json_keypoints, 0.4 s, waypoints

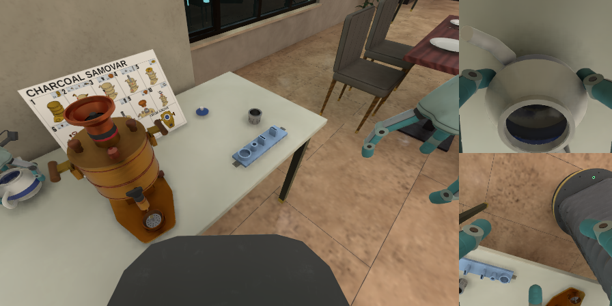R 317 -306 308, 0 0 -100, -55 84 0, 108, tips 0 -62 147, 54 31 147, -54 31 147. L 465 631 50, 0 0 -100, 37 -93 0, 96, tips 0 57 147, 48 -27 146, -48 -28 147. Base. Camera 104 0 571, 67 -1 -74, -2 -100 0
{"right": {"points": [316.5, -305.9, 428.2, 351.8, -359.7, 308.3, 281.3, -252.6, 308.1], "thumb": [0.0, -62.1, 146.8], "index": [53.8, 30.8, 146.9], "middle": [-54.0, 31.0, 147.0]}, "left": {"points": [465.5, 631.0, 169.9, 486.9, 576.8, 49.9, 443.9, 684.9, 49.9], "thumb": [0.0, 57.3, 146.6], "index": [48.0, -27.3, 146.4], "middle": [-48.3, -28.3, 146.6]}, "base": [0.0, 0.0, 0.000]}

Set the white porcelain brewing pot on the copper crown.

{"right": {"points": [316.1, -306.3, 428.2, 351.7, -360.2, 308.3, 280.9, -252.7, 308.1], "thumb": [0.0, -62.6, 146.7], "index": [54.6, 31.0, 146.8], "middle": [-54.2, 31.2, 147.0]}, "left": {"points": [467.4, 600.2, 320.0, 506.1, 566.3, 200.3, 429.2, 632.5, 199.7], "thumb": [0.0, 34.0, 144.0], "index": [18.2, -10.3, 140.5], "middle": [-17.7, -10.7, 140.6]}, "base": [0.0, 0.0, -0.001]}
